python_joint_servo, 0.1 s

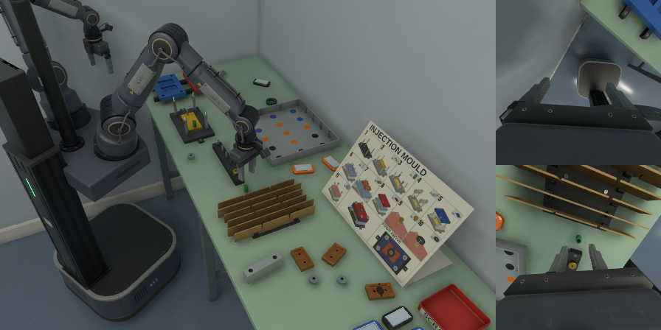R joints 38 22 -35 94 8 48 23, 231 -605 90, 0 0 -100, -99 11 0, 41. L joints 11 5 10 124 -26 53 14, 331 259 160, 0 0 -100, 0 -100 0, 110. Torso joints 504. Base. Camera -581 -1229 1058, 59 45 -67, 60 -80 0
right.servo_j([0.660, 0.389, -0.614, 1.649, 0.133, 0.842, 0.403])
right.gripper.move(0.041)
left.servo_j([0.198, 0.081, 0.166, 2.169, -0.456, 0.933, 0.250])
left.gripper.move(0.110)
torso.move(0.504)
base.move(0.000, 0.000, 0.000)

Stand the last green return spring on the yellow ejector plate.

right.servo_j([0.667, 0.398, -0.609, 1.654, 0.140, 0.827, 0.395])
